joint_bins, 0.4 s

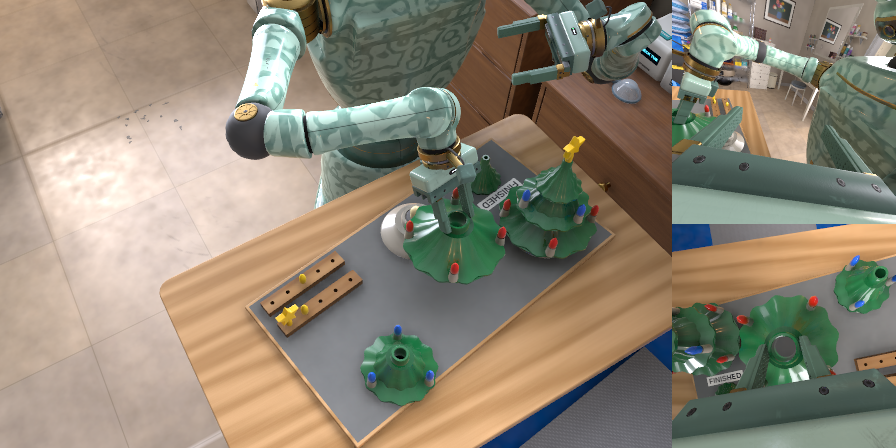R joints 106 35 -82 108 -139 102 25, 583 -114 172, 40 11 -91, 27 -96 0, 44. L joints 53 29 -11 124 -89 98 -58, 384 82 308, -29 -94 -16, -96 29 3, 110. Torso joints 196. Base. Camera 1138 -502 1115, -54 17 -82, 36 93 -5

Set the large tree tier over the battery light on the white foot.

129 156 133 192 125 144 156 78 128 128 128 128 128 128 128 255 128 128 128 128
